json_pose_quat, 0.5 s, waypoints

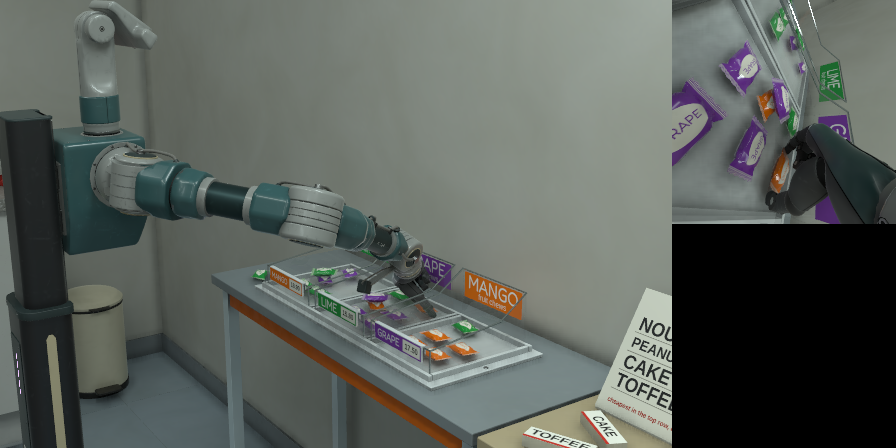R 654 -241 16, 54 -14 -83, 24 97 -1, 39, tips 14 9 124, 14 83 125, 6 44 73, -10 40 64, -21 39 58. Base. Camera -482 -1747 713, 50 82 -26, 85 -52 -1
{"arm": {"position": [0.654, -0.241, 0.016], "rotation": [0.292, 0.114, 0.949, -0.040], "gripper": 0.039, "thumb": [0.014, 0.009, 0.124], "index": [0.014, 0.083, 0.125], "middle": [0.006, 0.044, 0.073], "ring": [-0.010, 0.040, 0.064], "little": [-0.021, 0.039, 0.058]}, "base": [0.000, 0.000, 0.000]}

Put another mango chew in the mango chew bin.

{"arm": {"position": [0.654, -0.241, 0.031], "rotation": [0.291, 0.119, 0.948, -0.042], "gripper": 0.025, "thumb": [0.015, 0.015, 0.124], "index": [0.015, 0.077, 0.125], "middle": [0.006, 0.044, 0.067], "ring": [-0.010, 0.041, 0.060], "little": [-0.020, 0.040, 0.055]}, "base": [0.000, -0.001, 0.000]}
